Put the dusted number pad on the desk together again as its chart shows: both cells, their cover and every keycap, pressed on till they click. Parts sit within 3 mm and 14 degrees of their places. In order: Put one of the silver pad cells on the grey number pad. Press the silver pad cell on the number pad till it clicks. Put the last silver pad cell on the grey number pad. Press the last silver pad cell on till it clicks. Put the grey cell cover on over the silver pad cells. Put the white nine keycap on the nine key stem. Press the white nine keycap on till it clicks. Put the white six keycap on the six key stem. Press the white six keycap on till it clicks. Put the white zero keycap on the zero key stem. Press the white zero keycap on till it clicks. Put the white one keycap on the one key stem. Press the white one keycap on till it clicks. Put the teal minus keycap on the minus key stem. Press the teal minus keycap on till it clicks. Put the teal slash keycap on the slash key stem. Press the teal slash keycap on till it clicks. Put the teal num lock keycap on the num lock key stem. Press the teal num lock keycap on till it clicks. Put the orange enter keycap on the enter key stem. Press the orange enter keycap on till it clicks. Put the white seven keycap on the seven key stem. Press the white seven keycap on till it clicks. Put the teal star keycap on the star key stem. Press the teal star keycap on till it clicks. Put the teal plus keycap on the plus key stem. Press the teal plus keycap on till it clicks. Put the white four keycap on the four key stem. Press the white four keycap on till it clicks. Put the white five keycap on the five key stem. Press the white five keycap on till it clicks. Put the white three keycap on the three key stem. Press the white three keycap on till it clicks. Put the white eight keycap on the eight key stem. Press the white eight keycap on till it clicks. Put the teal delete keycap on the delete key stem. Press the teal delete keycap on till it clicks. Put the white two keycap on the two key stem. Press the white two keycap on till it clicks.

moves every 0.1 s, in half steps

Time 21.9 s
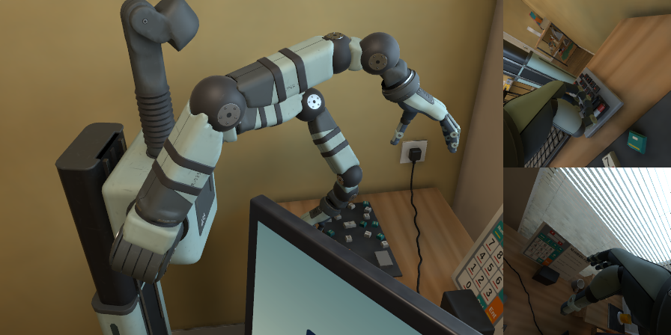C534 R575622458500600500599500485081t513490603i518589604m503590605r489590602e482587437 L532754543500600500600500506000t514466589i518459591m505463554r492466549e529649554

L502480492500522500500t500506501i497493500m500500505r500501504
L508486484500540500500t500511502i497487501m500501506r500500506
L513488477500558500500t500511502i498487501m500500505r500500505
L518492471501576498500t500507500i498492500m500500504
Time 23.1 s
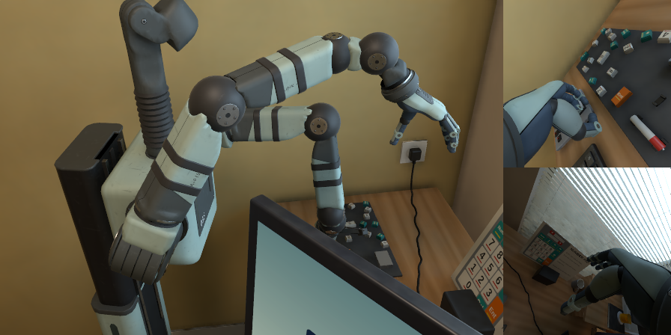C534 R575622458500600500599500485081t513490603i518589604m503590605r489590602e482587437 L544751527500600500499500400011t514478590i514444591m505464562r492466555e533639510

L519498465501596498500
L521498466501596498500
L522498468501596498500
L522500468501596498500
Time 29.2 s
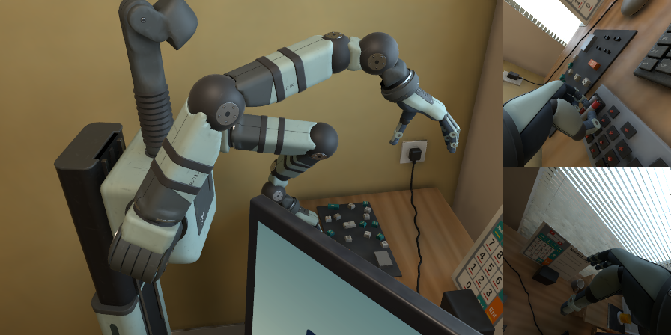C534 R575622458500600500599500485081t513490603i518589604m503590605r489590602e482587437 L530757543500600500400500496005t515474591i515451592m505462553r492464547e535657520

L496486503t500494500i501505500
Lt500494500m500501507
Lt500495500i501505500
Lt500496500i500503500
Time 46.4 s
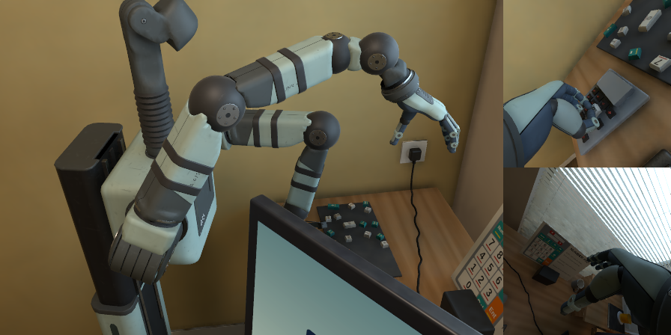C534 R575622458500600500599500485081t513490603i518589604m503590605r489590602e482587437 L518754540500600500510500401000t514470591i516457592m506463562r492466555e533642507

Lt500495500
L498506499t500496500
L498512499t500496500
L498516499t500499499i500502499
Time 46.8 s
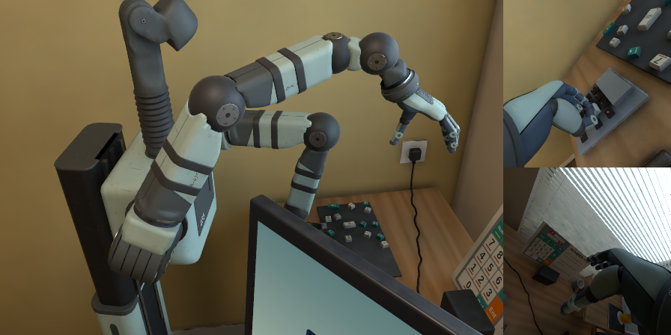C534 R575622458500600500599500485081t513490603i518589604m503590605r489590602e482587437 L518755540500600500510500401000t514466591i516457591m505463562r492466555e533643507

L498518499t501497498i501504498m500500498r500500498
Lt501495497i501506497m500500497
Li501506498r500500497
Lm500500497
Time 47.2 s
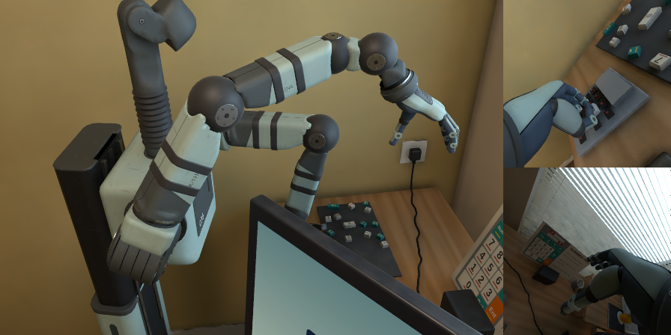C534 R574622458500600500599500485081t513490603i518589604m503590605r489590602e483587437 L518756540501600501510501401000t514466589i516458590m506463560r492466553e533645507

Lr500500498
Lm500500497r500500498
L499502497
L501490498m500500498r500500498
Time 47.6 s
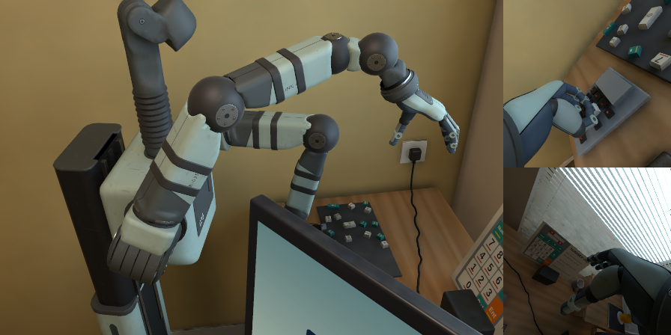C534 R574622458500600500599500485081t513490603i518589604m503590605r489590602e483587437 L518756540501600500510500401000t515466589i517458590m506463556r492466551e533644507

L511482505499498502500t500498499i499501499m500500501r500499500
L521476517500494500500t500506502i498493501m500500504r500500503
L539476530500490500500t500510502i498486501m500500505r500500505
L555480542500486500500t500510502i498487501m500500502
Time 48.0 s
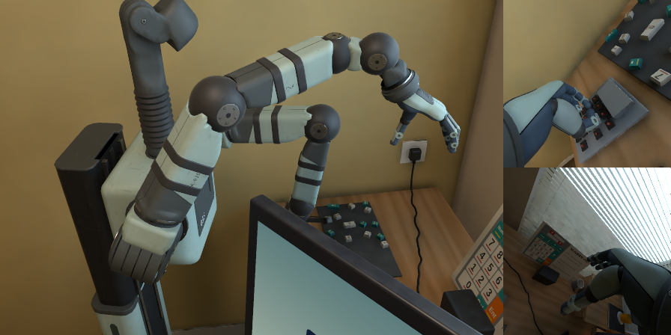C534 R575622458500600500599500485081t513490603i518589604m503590605r489590602e482587437 L522752543500600500514500401001t514471591i515452591m506463559r492466553e533639512

L575488556500482500500m500500502
L589494565500478500500t500503499m500500502r500500501
L595500570500476500500
L594504567500476500500
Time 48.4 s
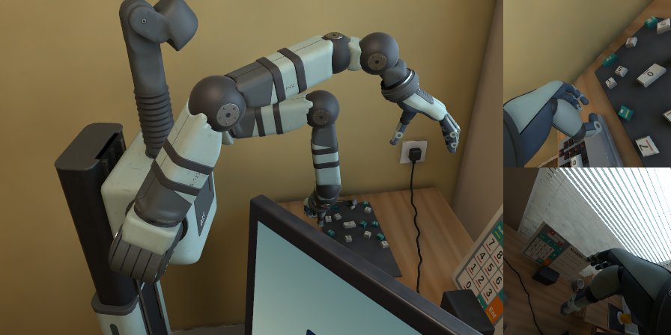C534 R575622458500600500599500485081t513490603i518589604m503590605r489590602e482587437 L540751557500600499529500404011t514477591i514444592m506463562r492466555e534637523

L580508560503480499500
L565510549501484498500
L546514533501488498500
L530512521500492500500
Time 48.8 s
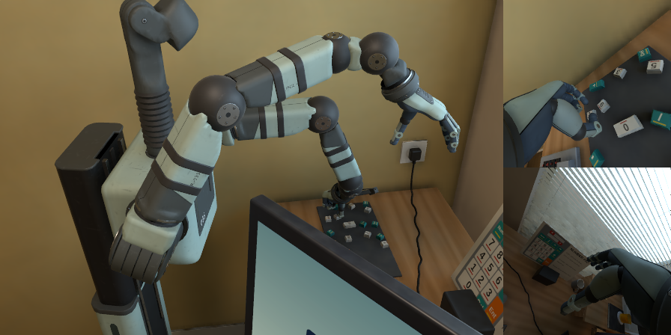C534 R575622458500600500599500485081t513490603i518589604m503590605r489590602e482587437 L554754568500600500541500409012t514478591i514444592m506463562r492466555e535644529

L514506509
hold
hold
hold
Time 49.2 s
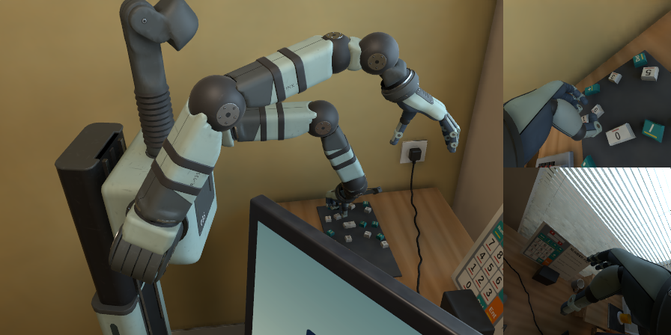C534 R575622458500600500599500485081t513490603i518589604m503590605r489590602e482587437 L556755569499600500543500410012t514478591i514444592m506463562r492466555e535647529

L495508502501502498500
L493518505
L494522504500502500500
L496520500
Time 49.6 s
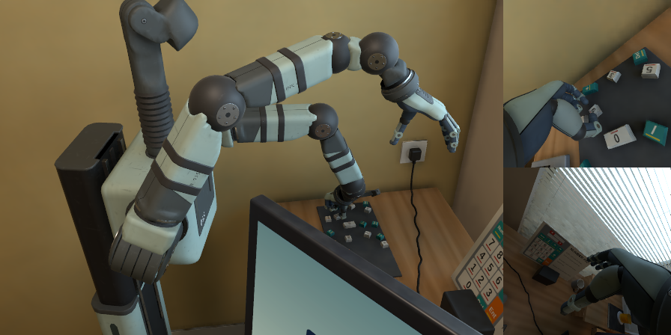C534 R575622458500600500599500485081t513490603i518589604m503590605r489590602e482587437 L555757570500600500542500409012t514478591i514444592m506463562r492466555e535650530

L496514498
L499508497t500498500i500502500
Lt500495500i500505500
hold
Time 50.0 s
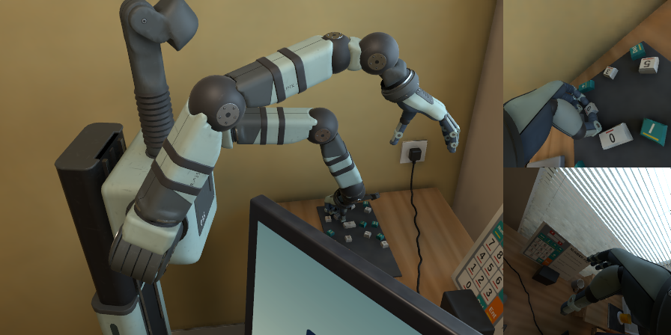C534 R575622458500600500599500485081t513490603i518589604m503590605r489590602e482587437 L555761570500600500541500409009t514476591i514446592m506463562r492466555e535652530

Li501505500
Lt500502500i500501500
Lt500500498i500503498
Lt501497497i501505497m500500498r500500498
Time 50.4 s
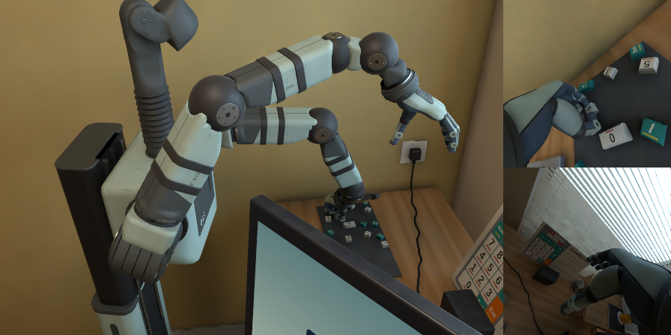C534 R575622458500600500599500485081t513490603i518589604m503590605r489590602e482587437 L555761570500600500541500409007t514475590i515448592m506463562r492466555e535652530

Lt501495497i501505497m500500497
Lr500500497
L498488499t500494498i501506497m500500497
L495476497r500500498
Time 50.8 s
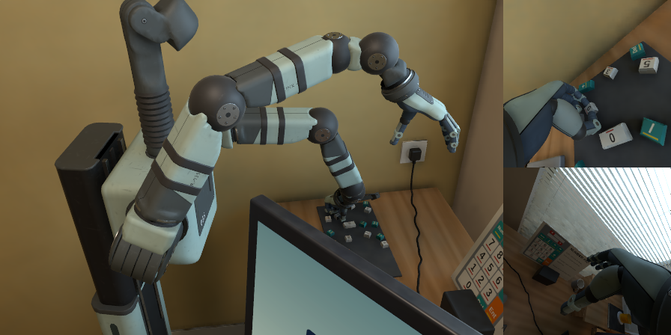C534 R575622458500600500599500485081t513490603i518589604m503590605r489590602e482587437 L555760570500600500541500409006t515475590i515449591m506463559r492466553e535651530

L486464493m500500497r500500498
L473458483r500500498
L453460469501502498500
L434468453500506500500m500500498r500500498
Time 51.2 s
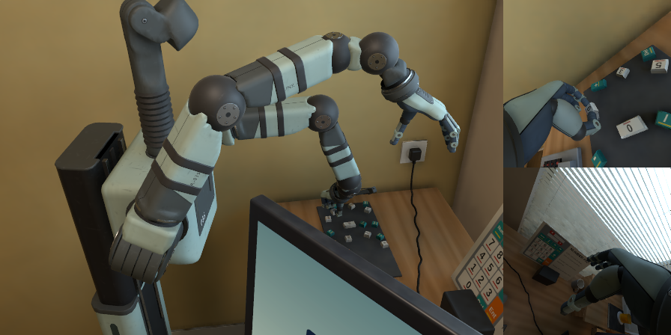C534 R575622458500600500599500485081t513490603i518589604m503590605r489590602e482587437 L550753566500600500541500409006t515475590i515449591m506463556r492466550e535641529

L413482441500512500500
L400494430500518500500
L393502427500526500500m500499498r500499499e496494443
L395502427502530501500e495506427
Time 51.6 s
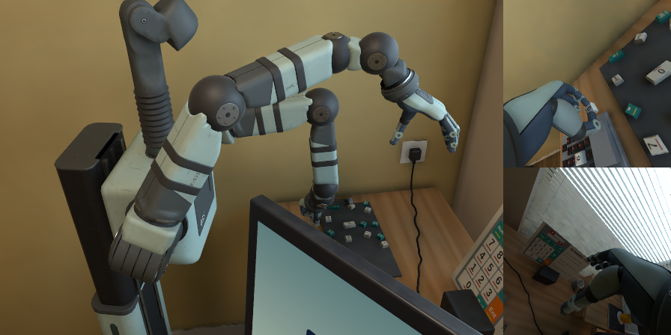C534 R575622458500600500599500485081t513490603i518589604m503590605r489590602e482587437 L534750554500600500531500405006t515475590i515449591m506463554r492466549e534636521

L405504434502528501500
L420508446500524500500
L443508462499516502500r500499499
L463506476499510502500
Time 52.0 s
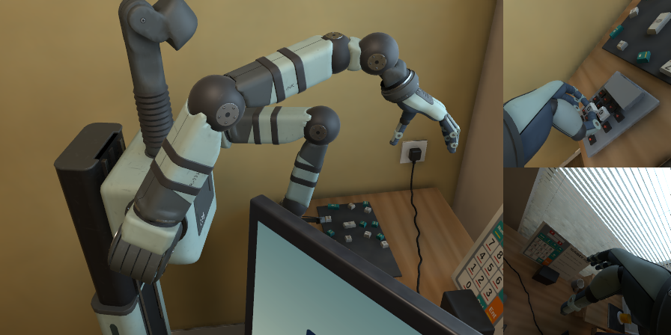C534 R575622458500600500599500485081t513490603i518589604m503590605r489590602e482587437 L515752541500600500511500401007t515475590i515449591m506462553r492465548e533640508

L482504487
hold
hold
hold
L497508501500498500500
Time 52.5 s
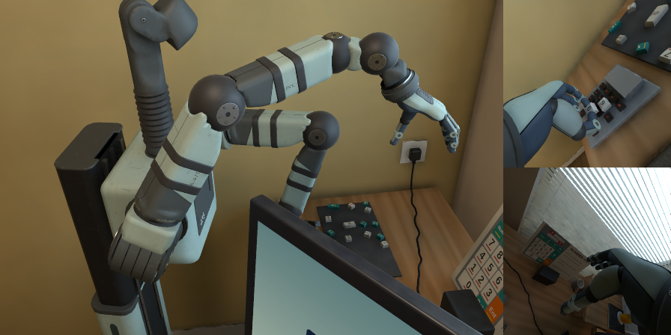C534 R575622458500600500599500485081t513490603i518589604m503590605r489590602e482587437 L513752539500600500509500400007t515475590i515449591m506462553r492464547e533642506

L495518502500496500500
L495518502500496500500
L497514501
L498508499
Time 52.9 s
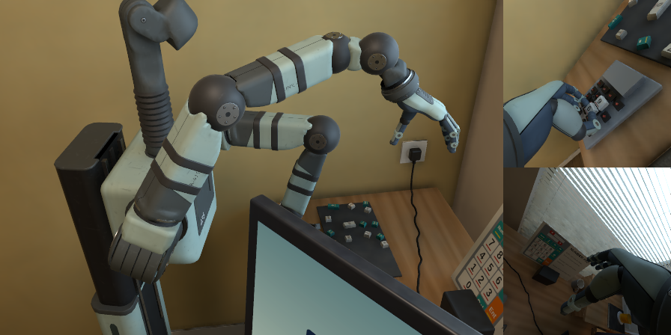C534 R575622458500600500599500485081t513490603i518589604m503590605r489590602e482587437 L513756540500600500511500401007t515475590i515449591m506462553r492464547e533645507

L498506499t501495498i501505498
Lt500498499i500502499
Lt500501500i500499500
hold
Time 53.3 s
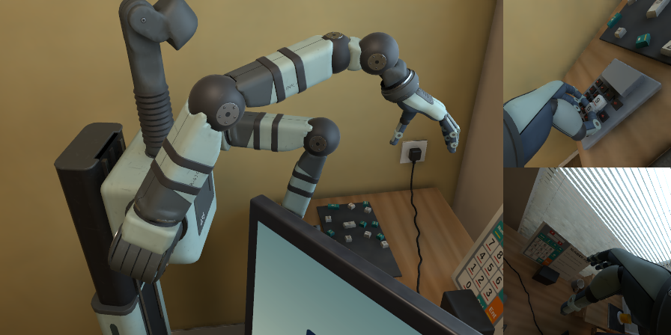C534 R575622458500600500599500485081t513490603i518589604m503590605r489590602e482587437 L513757540500600500511500401007t515475590i515449591m506462553r492464547e533646507

Lt500502500i500499500
Li500498500
Li500497500m500501502r500501502
L498490499m500500505r500501504
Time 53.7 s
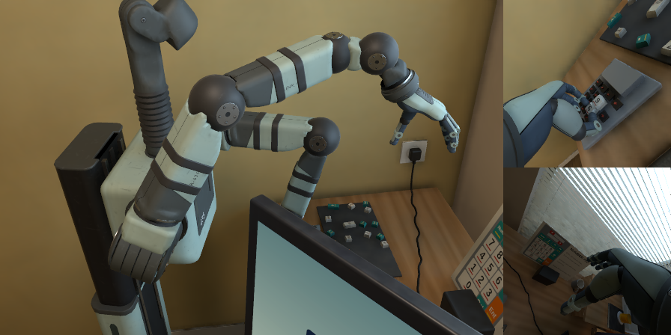C534 R575622458500600500599500485081t513490603i518589604m503590605r489590602e482587437 L513757540500600500511500401010t515477590i515446591m506463553r492465547e533646507

L498482499t500498500i500502500m500501509r500502508
L498486499t500495500i500505500
L498494499
Li501505500
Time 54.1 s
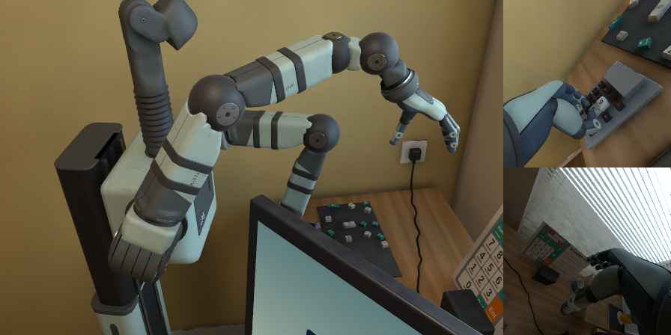C534 R575622458500600500599500485081t513490603i518589604m503590605r489590602e482587437 L513755540500600500511500401004t515473590i515449592m506464562r492467555e533644507

Lt500498500i501505500
Li501505500
Lt500498500i500505500
Lt500497500i500504500
